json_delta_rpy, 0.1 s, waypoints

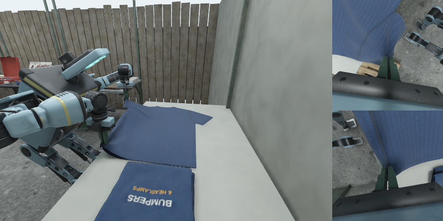R 459 -233 73, 0 -1 -100, 100 1 0, 5. L 366 251 127, 0 0 -100, -94 -35 0, 4. Base. Camera 845 -763 481, -15 91 -39, 99 17 0

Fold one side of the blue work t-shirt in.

{"right": {"position": {"x": -16.1, "y": -0.7, "z": 0.0}, "rotation": {"roll": -0.6, "pitch": 0.1, "yaw": -0.3}, "grip": 0.06}, "left": {"position": {"x": -14.5, "y": 1.6, "z": 2.0}, "rotation": {"roll": 0.3, "pitch": 0.3, "yaw": -0.9}, "grip": 0.00}, "base": {"forward": -0.1, "left": 0.4, "turn_left": 0.0}}
